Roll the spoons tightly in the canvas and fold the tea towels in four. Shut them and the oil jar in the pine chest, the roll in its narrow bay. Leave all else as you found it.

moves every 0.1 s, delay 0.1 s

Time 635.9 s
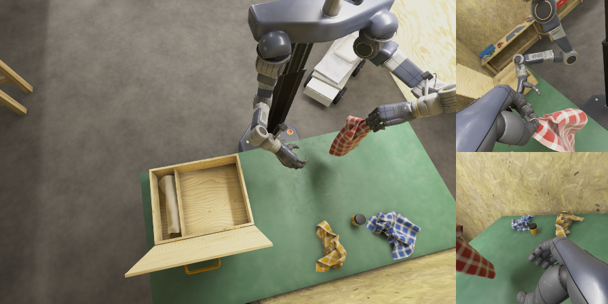C567 R585754353574557537544502410053t515512625i521581625m504581625r487581622l472583609e544760425 L638701363494599509600506499000t516454621i517441626m504442625r487448622l473446609e702702400

R519501504504490491500
R518500504503491491500
R515500504502493493500
R511500503502495496500
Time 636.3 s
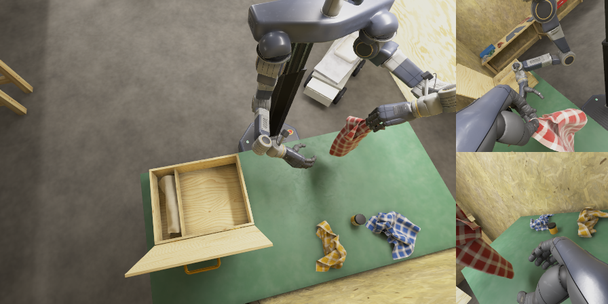C567 R593754354574546549555501417053t515512625i521581625m504581625r487581622l472583609e542760422 L638701363494599509600506499000t516454621i517441626m504442625r487448622l473446609e702702400

R505500502501497498500
hold
hold
hold
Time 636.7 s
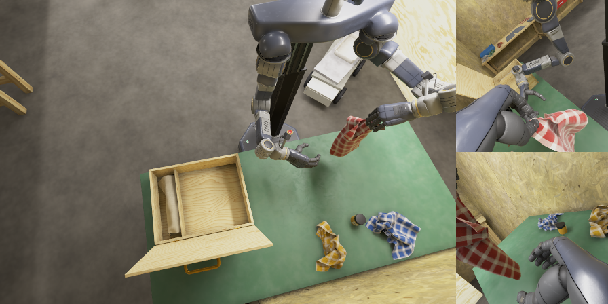C567 R596754355573542554559500420053t515512625i521581625m504581625r487581622l472583609e542760421 L638701363494599509600506499000t516454621i517441626m504442625r487448622l473446609e702702400

hold
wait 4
R501495502498501498500t500506500i500495500m500495500r500495500l500494500
R503490502496502496500
R505485503494504494500i500495500m500495500r500495500
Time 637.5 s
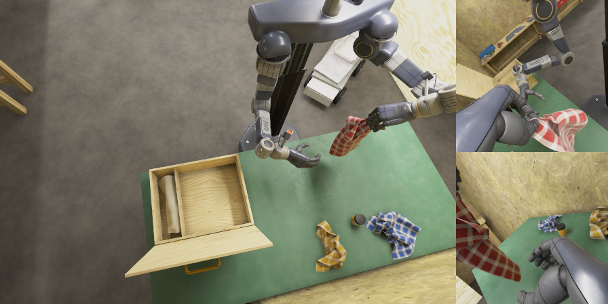C567 R596752355574542552558497419048t515515625i521579625m504579625r487579622l472580609e542760421 L638701363494599509600506499000t516454621i517441626m504442625r487448622l473446609e702702400

R506481504493505492500t500504500m500499500r500497500
R506479504492505491500t501514497i500493499m500496499
R506479503491505491500t500504499i500497500m500498500
R506479503492506491500t500498500i500501500m500499500
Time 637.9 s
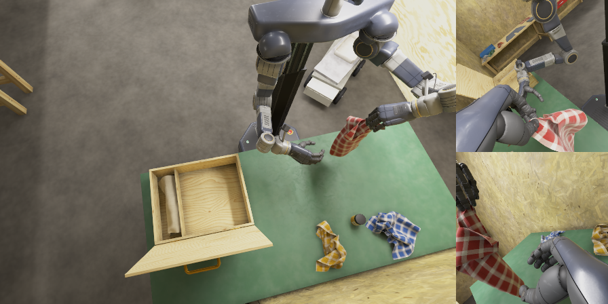C567 R600743356583537541550479416031t515526623i521571625m504574625r487575622l472577609e544760428 L638701363494599509600506499000t516454621i517441626m504442625r487448622l473446609e702702400

R506480504492506491500i500503500
R506480504492505491500i500502500
R507480504492505491500
R507480503492505491500
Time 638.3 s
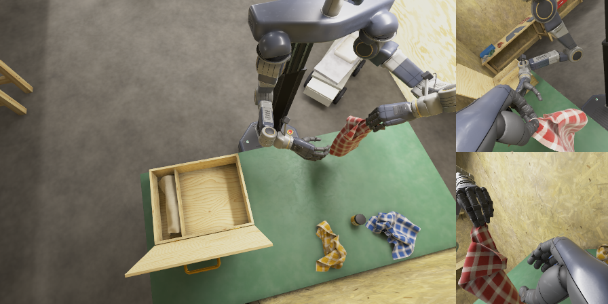C567 R602735356590531531541465416039t515520624i521574625m504574625r487575622l472577609e546759433 L639701363494599509600506499000t516454621i517441626m504442625r487448622l473446609e702702400

R506480503492505491500
R505484503493505493500
R503489503495503495500
R501494502
